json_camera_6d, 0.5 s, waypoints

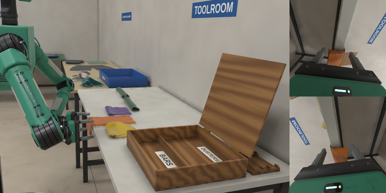R -289 177 1504, 89 -8 45, -3 97 23, 81. L -329 145 1610, 99 0 13, 3 -97 -24, 80. Base. Camera 1378, 4 -97 -24
{"right": {"position": [-0.289, 0.177, 1.504], "rotation": [0.455, 0.218, -0.863, -0.029, 0.973, 0.231], "gripper": 0.081}, "left": {"position": [-0.329, 0.145, 1.610], "rotation": [-0.128, -0.245, 0.961, 0.031, -0.970, -0.243], "gripper": 0.080}, "base": [0.000, 0.000, 0.000]}

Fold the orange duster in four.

{"right": {"position": [-0.289, 0.170, 1.502], "rotation": [0.455, 0.212, -0.865, -0.004, 0.972, 0.237], "gripper": 0.076}, "left": {"position": [-0.327, 0.139, 1.608], "rotation": [-0.128, -0.249, 0.960, 0.014, -0.968, -0.250], "gripper": 0.076}, "base": [0.000, 0.000, 0.000]}
